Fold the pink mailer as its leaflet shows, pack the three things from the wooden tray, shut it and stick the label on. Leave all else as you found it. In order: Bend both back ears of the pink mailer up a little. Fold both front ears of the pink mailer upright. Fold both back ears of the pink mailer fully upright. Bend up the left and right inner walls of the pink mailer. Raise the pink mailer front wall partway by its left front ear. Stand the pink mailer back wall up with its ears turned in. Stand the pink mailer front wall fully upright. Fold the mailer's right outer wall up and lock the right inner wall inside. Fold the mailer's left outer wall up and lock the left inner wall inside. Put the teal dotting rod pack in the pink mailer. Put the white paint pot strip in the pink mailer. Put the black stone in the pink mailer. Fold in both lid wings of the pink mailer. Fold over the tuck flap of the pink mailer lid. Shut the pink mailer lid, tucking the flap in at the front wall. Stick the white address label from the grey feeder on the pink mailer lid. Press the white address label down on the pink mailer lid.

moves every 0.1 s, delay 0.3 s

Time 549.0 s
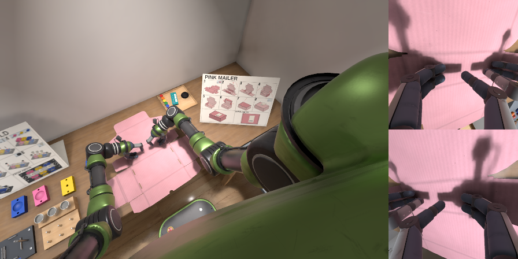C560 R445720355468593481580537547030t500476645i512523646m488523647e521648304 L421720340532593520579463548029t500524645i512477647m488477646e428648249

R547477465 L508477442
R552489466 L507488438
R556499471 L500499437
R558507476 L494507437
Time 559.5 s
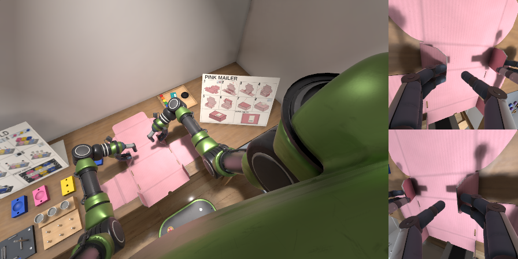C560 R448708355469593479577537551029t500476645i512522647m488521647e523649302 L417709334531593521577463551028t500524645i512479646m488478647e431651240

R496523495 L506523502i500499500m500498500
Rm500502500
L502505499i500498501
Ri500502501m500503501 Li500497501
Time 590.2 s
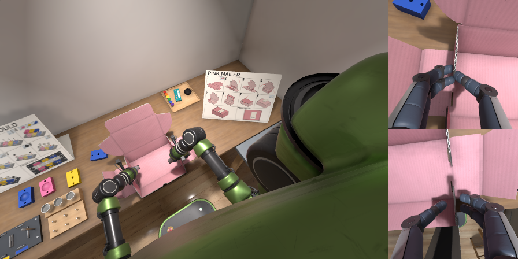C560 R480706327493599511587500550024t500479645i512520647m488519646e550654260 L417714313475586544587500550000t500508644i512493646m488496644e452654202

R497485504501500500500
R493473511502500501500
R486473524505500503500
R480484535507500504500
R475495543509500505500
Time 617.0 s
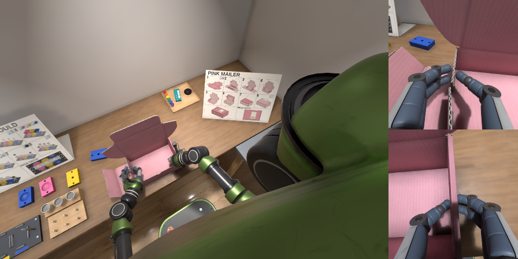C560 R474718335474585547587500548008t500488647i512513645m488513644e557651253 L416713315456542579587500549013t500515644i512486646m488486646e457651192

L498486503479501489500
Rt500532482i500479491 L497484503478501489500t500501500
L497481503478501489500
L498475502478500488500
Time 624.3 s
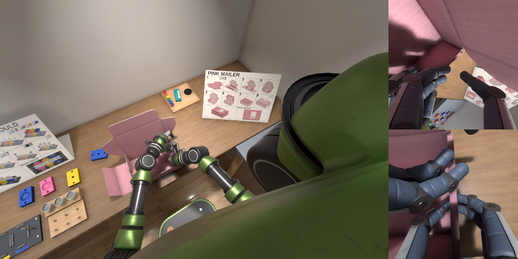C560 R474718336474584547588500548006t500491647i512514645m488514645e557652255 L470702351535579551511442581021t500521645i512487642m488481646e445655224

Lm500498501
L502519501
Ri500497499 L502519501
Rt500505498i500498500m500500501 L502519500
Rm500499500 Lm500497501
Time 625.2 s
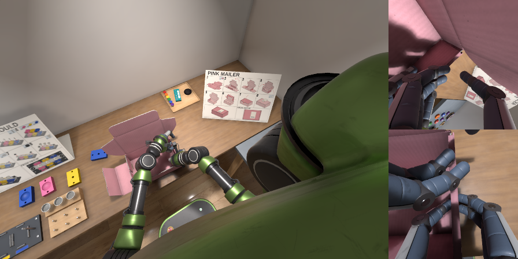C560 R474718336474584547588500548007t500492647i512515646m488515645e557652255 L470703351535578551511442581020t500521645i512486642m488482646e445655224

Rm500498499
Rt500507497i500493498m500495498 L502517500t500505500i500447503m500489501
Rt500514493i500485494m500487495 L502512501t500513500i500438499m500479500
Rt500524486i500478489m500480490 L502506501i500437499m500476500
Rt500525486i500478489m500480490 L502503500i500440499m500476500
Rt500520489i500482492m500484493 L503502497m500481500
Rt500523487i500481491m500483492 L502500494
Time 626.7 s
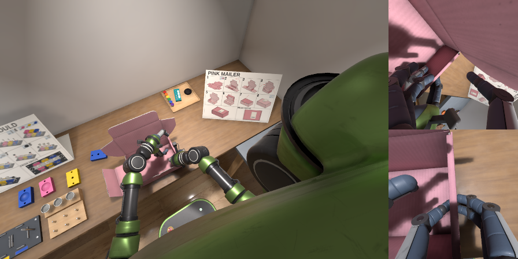C560 R474718335474585546588500548003t500492646i512513645m488512644e557651253 L461694343533581548521444580070t500534645i512437645m488457646e445655217

L462505470500516518500i500504500
L462506470500516518500
L462506469500515517500
L462506469500515517500
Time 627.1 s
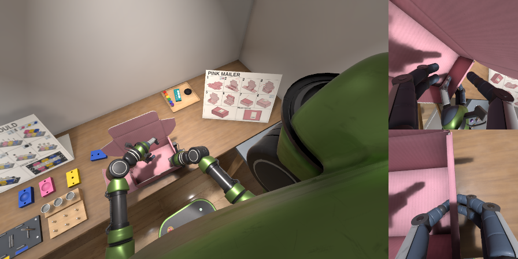C560 R474718335474585547588500548004t500492646i512513645m488512644e557651253 L447695333524587544546450573051t500534645i512466647m488466646e447655212

Rt500518492 L461505470500515518500
L462505470500515518500
L461505469500515518500
L460505468500516517500
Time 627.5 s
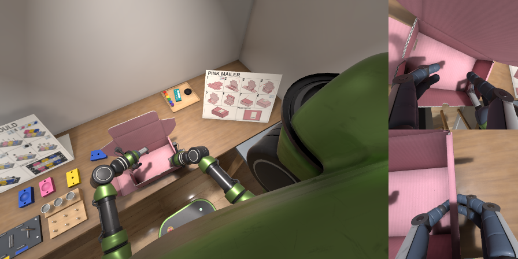C560 R474718335474585547588500548004t500492646i512513645m488512644e557651253 L434697323514590541568461562050t500534645i512467646m488467646e448655210

L457505468500515515500
L451503467499513507500
L445501467499511498500
L441501468498508489500
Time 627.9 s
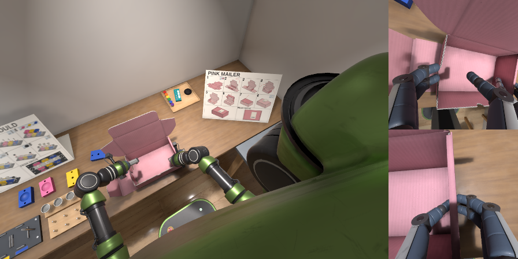C560 R474718335474585547588500548004t500492646i512513645m488512644e557651253 L420699312502592540585477548050t500534645i512467646m488467646e450655209

L442505471498507483500
Rt500517492m500484492 L456520479496505480500
Rt500520490i500480490m500482491 L475537490495504479500
Rt500522489i500478489m500480490 L500550503494503482500
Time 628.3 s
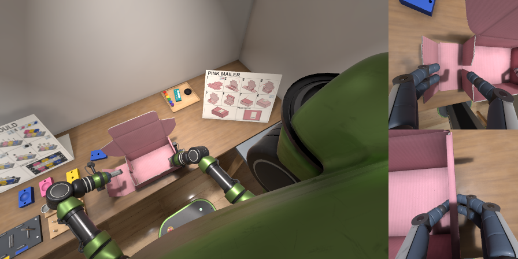C560 R474718335474585547588500548004t500492646i512513645m488512644e557651253 L401700301510592539589475537050t500534645i512467646m488467646e447655215

Rt500525486i500477487m500478488 L518552511493502486500
L526537514495501492500
Rt500525487 L524518512
Rt500519491i500481490m500482491 L516505507
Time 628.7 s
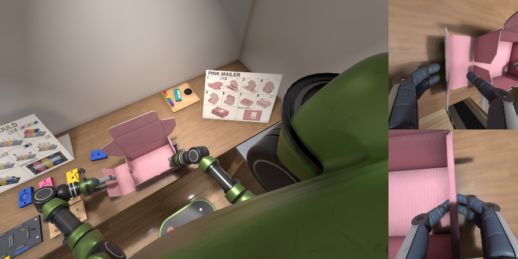C560 R475718335474585547588500548004t500492646i512512645m488512644e558651253 L395712298533588533583456534050t500534645i512467646m488467646e433654226

hold
Rt500517492i500483491m500484492
Rt500518492i500481491m500483492 Li500502500
Rt500521490i500479489m500481490 Lm500501500
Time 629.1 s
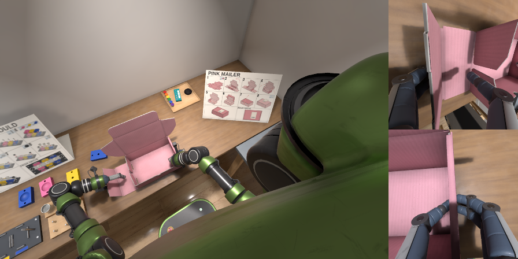C560 R474719335474585547588500548004t500492646i512512644m488512644e558651253 L402719302538588530581453535051t500534645i512466646m488466647e431653228

Rt500524487i500476487m500478488 L501498500
L502494500501500501500i500503500
L503489500502500501500
L505484500503500502500
L507480501504500503500i500503500m500502500
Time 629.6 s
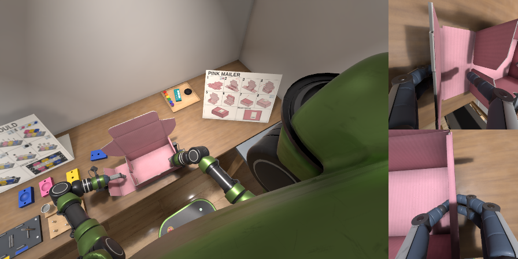C560 R475719335474585547588500548003t500492646i512512644m488512644e558651253 L402719302538588530581453535051t500534645i512465646m488466647e432654228

L511475502507500505500i500504500
L516471504509500506500
L521469506511500507500
L525470508511499507500m500503500
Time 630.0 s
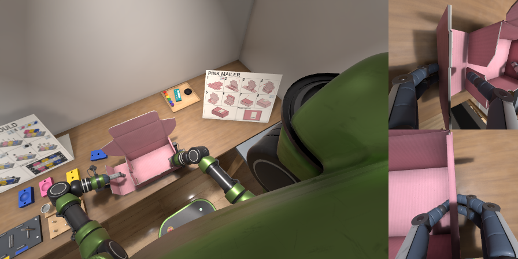C560 R475719335474585547588500548003t500492646i512512644m488512644e558651253 L404714302535588533582454534051t500534645i512466647m488466647e435654226

L529474510511499506500
L527477510510499506500i500501500
Rt500523489 L506479500508499506500i500498500m500506499
L480480488505498507500m500507499
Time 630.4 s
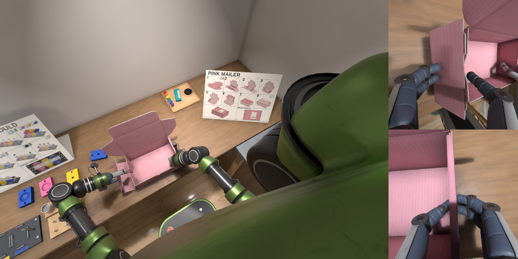C560 R474719335474585547588500548003t500492646i512512644m488512644e557651253 L410704305527586544586458529051t500534645i512469647m488464647e443655219

L460482478502498507500
L452484474501497508500
L450489473499496509500m500499500
L450496472498496509500m500497500
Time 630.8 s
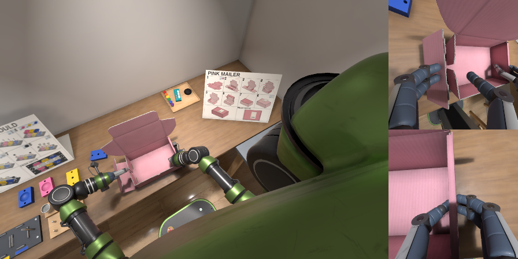C560 R474719335474585547588500548003t500492647i512512644m488512644e557651253 L410696305520584551589463527049t500534645i512468647m488468646e448655214

L454507474496497507500
L460519478496498503500
L474535486496500497500
L489544495497502492500
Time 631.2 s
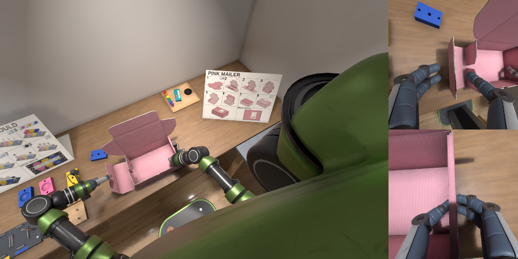C560 R474718335474585547588500548003t500491647i512512644m488511644e557651253 L393693296509585551591472531049t500534645i512467647m488469646e446655217

L509537506500504490500
L524521513503505489500
Rt500524488i500476486m500478488 L534505518505505490500
L537498519505505490500
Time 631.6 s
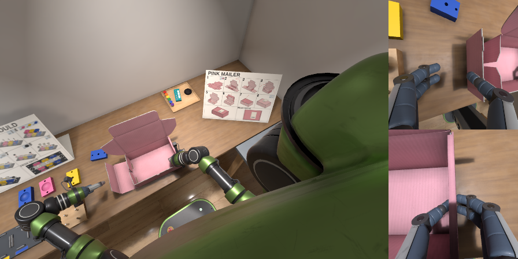C560 R474719335474585547588500548003t500491647i512512644m488511644e557651253 L385705291513587548590469532050t500534645i512467647m488467646e439655220

L538494519505504491500
L537492519504504492500
L537492519504503494500
L537494519503502495500t500501501
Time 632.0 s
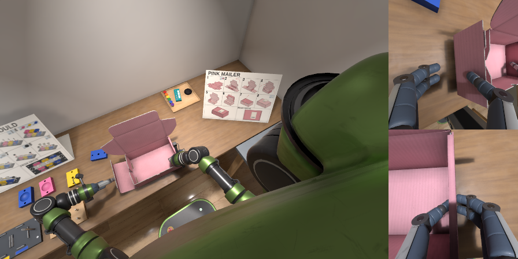C560 R474719335474585547588500548003t500491647i512512644m488511644e557651253 L395708297526582551587457524049t500534645i512467647m488467646e438655221

L538496518501500499500
L538497518499498503500
L540500518496496508500
L538502516494495511500m500503501
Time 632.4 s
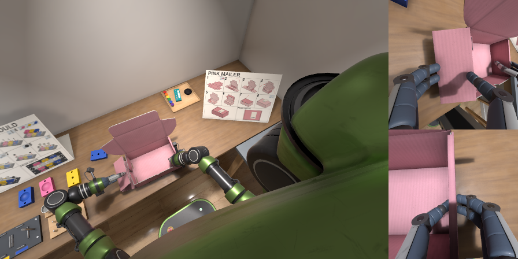C560 R474719335474585547588500548003t500491647i512512644m488511644e557651253 L408705304534578553584450520050t500534645i512467647m488467646e441655220

L526502510495496509500
L513501504498497505500
Ri500475486m500477487 L503500501m500502500
hold
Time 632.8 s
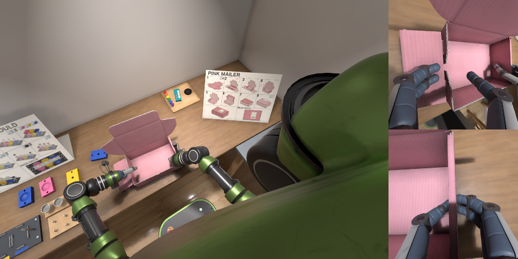C560 R474719335474585547588500548003t500491647i512512644m488511644e557651253 L420706310524584549588460526051t500535646i512467647m488466646e448655215

hold
L499483499500500501500t500503500i500496500m500497500
L497466498500500503500t500512500i500487500m500486500
L492454496501499506500t500520499i500479500m500475499
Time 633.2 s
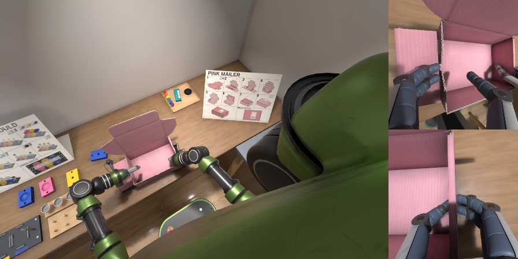C560 R474719335474585547588500548003t500491647i512512644m488511644e557651253 L422706311521585549588462528050t500535646i512467647m488468647e449655212

L485455493501498508500t500519499i500481500m500471498
L474468488501499504500m500476497
L465483483499501499500m500491499
L458498480498503492500t500502500m500503500
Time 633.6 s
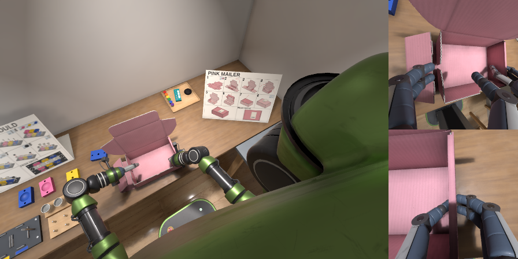C560 R474719335474585546588500548003t500491647i512512644m488511644e557651253 L420695310517585550590466528078t500548646i512453647m488452647e450655211

L457505480498504489500m500508502
L469506486498504491500
L484503492499502495500i500499500m500504501
hold
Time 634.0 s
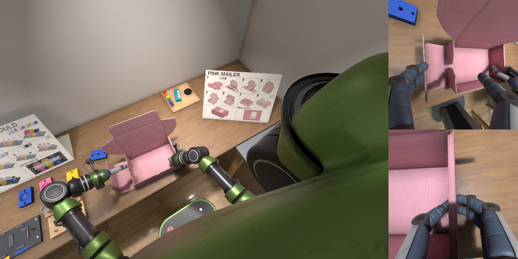C560 R474719335474585546588500548003t500491647i512512644m488511644e557651253 L408689305519585549589464528097t500556645i512445647m488439645e448655215

hold
hold
hold
hold
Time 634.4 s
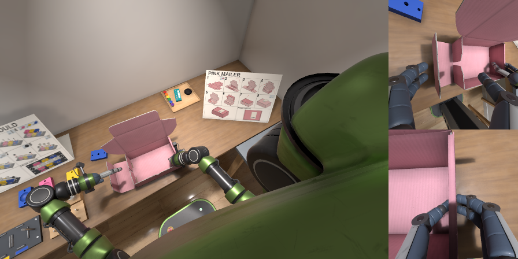C560 R474719335474585546588500548003t500491647i512512644m488511644e558651253 L403691302526584547587459526095t500557645i512445647m488444647e442655220

R500500500t500513495i500487494m500488495
Rt500499500i500499500m500499500
R499499500t500498500i500501500m500501500
Rt500497500i500502500m500503500
Rt500497500i500503500m500504500
Rt500489499i500509501m500509501
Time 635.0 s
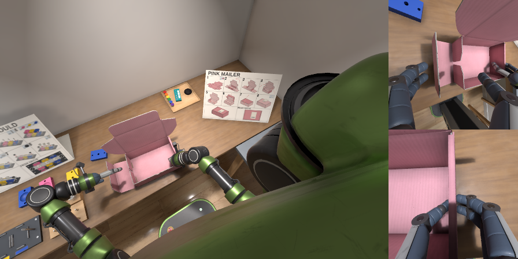C560 R474718335474585547588500548005t500491647i512513644m488511644e557651253 L403691302526584547587459526095t500557645i512445647m488444647e442655220

Rt500488498i500511501m500510501
R500497499499500500500t500492498i500508501m500507501
R499485500494503497500t500498499i500502501m500501501
R498469502490506495500i500497501m500498501
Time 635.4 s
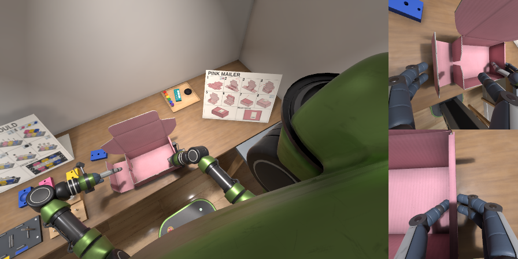C560 R474718335475585547588500548014t500486647i512516645m488516644e557651253 L403691302526584547587459526095t500557645i512445647m488444647e442655219

R499453502492506496500
R497447498
R484454491497502496500
R467468485493502492500
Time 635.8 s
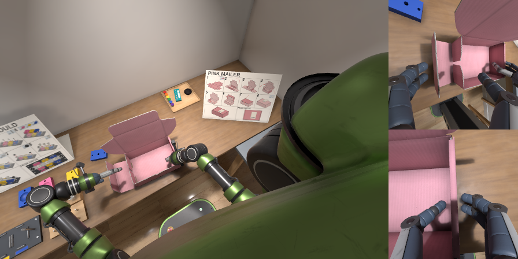C560 R473714336478588543589500546027t500478645i512523646m488521646e556652255 L403691302526584547587459526095t500557645i512445647m488444647e442655220

R454488482489502489500
R450505482486502488500 L500502500500500499500
R458526484486501490500 L497512501498502495500
R468541488488501493500 L495523502495503490500
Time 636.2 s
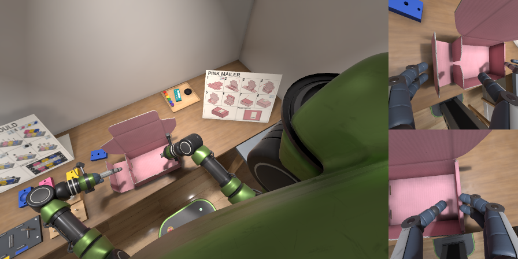C560 R469699334484591538591498542025t500479645i512520647m488520646e555653259 L403691302526584547587459526095t500557645i512445647m488444647e442655220

R482553491492500496500 L494531503494504487500
R490555495495500498500 L496534503495503486500
R497545497 L499535502496503487500
R500531499 L501535502497502489500
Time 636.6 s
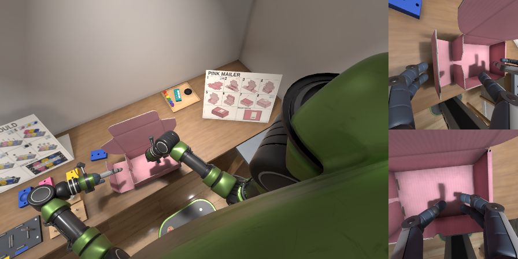C560 R454705328497597523591493541025t500479645i512520647m488520646e543655272 L402694302531584545586455526095t500557645i512445647m488444647e440655221

R501518499 L505534503497502491500
R501512499 L508531504498501493500
R502509499 L513521506500501494500
R503510500 L516509506503501494500
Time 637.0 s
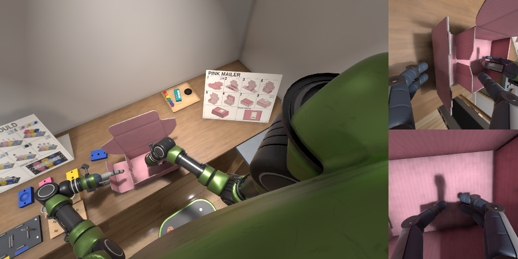C560 R452722326499598519591493542025t500479646i512520647m488520646e539655275 L402706303546580539578443525095t500557645i512445647m488444647e431653227

Rt500497502m500500501 L513501506
Rt500496502
Rt500499501i500498500m500500501
Rt500503500i500495499m500497500
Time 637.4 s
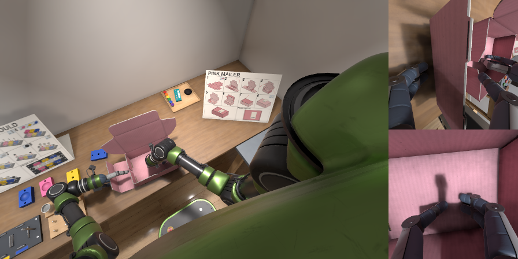C560 R451723327498598519591494542022t500481644i512520647m488521646e539655275 L405715305553576538574437524095t500557645i512445647m488444647e427652232

hold
hold
Rt500502500i500499500
Rt500501500i500501500m500497500
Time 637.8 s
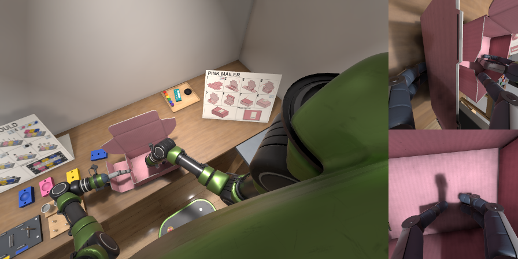C560 R451723327498598519591494542021t500482644i512519646m488521646e538655276 L407714306554574539573435523095t500557645i512445647m488444647e427652232

Rt500500501m500498500 L501500501
Ri500502500
hold
Ri500501500
Rt500501500i500499500m500497500
hold
Rt500502500 L503499502501500500500
Ri500499500m500496500 L508498505502500500500
Rt500503500i500498500 L510496506503500500500
L509494504504500501500
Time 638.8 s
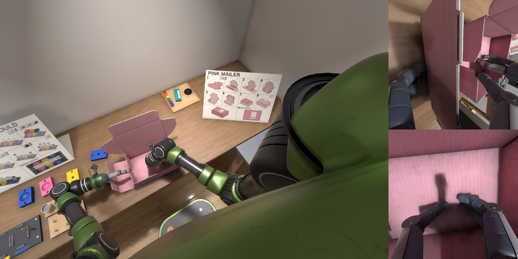C560 R451723327498598519591494542020t500482644i512517646m488521645e538655276 L407714306554574539573435523095t500557645i512445647m488444647e427652232

L508490502505500503500
L511484501507500506500
Rt500502500i500501500 L515479502509500507500
Rt500501500m500497500 L518476502511500507500i500501500
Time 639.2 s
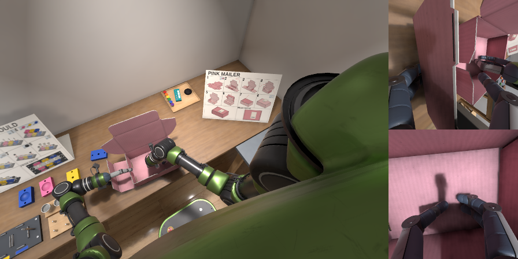C560 R451723327498598519591494542019t500482644i512515646m488521645e538655276 L409713308554573542573435521096t500557645i512444647m488444647e429653231

Rt500500501i500502500 L520478504511500504500i500502500
L521480506509500502500
Rt500501501 L523483509i500504500
Rt500502500i500499499m500496500 L524486510503501499500i500505500
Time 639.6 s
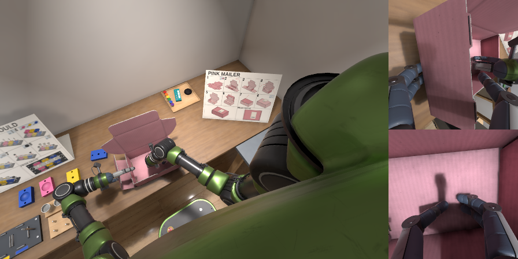C560 R451723327498598519591494542019t500482644i512516646m488521645e538655276 L414706309548572549578439514097t500557645i512442647m488444647e436654226

L520490509
Ri500499500 L513495506i500505500
Lm500501500
Rt500503500i500499500 Li500505501
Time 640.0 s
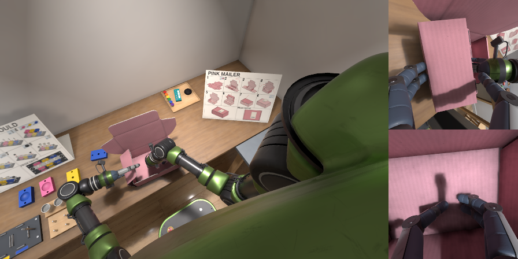C560 R451723327498598519591494542019t500482644i512516645m488521645e538655276 L422701311548569554578438510096t500557645i512443646m488444647e441655221

Li500504501
hold
Rt500502500i500501500 Lt500498500m500502500
Rt500501500m500497500 L501501501500499501500t500489500i500502500m500510500
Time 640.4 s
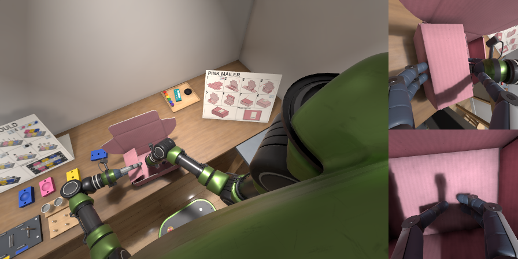C560 R451723327498598519591494542019t500483644i512515645m488521645e538655276 L424700312548569554578438509095t500557645i512445646m488444647e442655221

Rt500500501 L501503502499498503500t500487500i500501500m500512500
L501505502498498504500t500487500m500500501
Rt500501500 L500505502498498505500t500488500m500497500
L500504501498498505500t500488500
L499504501498498505500t500488500
